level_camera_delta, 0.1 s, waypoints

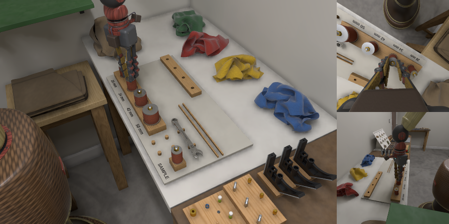R -180 602 833, 0 100 0, -85 0 53, 22. Base. Camera 705, -5 69 72, 100 7 0

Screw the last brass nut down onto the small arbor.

R500499500500498500498 B500500500
